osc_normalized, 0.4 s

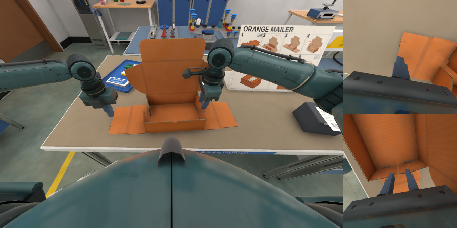R 445 -130 879, 6 1 -100, 100 6 6, 31. L 418 262 842, -2 -2 -100, 8 -100 2, 0. Base. Head 0 52. Camera 102 1 1240, 62 0 -79, 0 -100 0

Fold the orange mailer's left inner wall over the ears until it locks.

[0.000, 0.000, 0.000, 0.000, 0.000, 0.000, 0.42, 0.006, 0.137, -0.221, 0.005, -0.038, 0.002, 0.99, 0.000, 0.000, 0.000, 0.000, 0.000]
